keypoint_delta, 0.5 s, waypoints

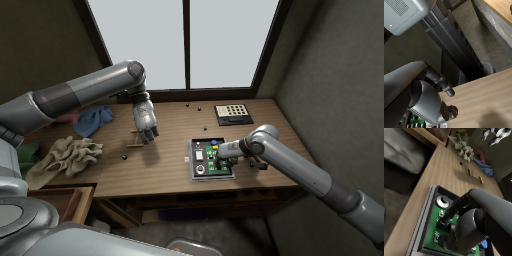R 136 581 311, 0 100 0, -98 0 20, 10, tips 16 27 124, 25 65 125, 6 44 75, -13 40 67. L -168 448 352, 0 100 0, -38 0 92, 7, tips 16 -30 123, 25 -63 125, 6 -43 75, -13 -40 66. Base. Head 11 48. Camera 642, 0 75 67, 100 0 0

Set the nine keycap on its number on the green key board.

R568470547500500487503500515t500501500i500500500m500500499r500500500 L501500501497500504500500496t500500500i500499500m500500500r500500500 B500500500
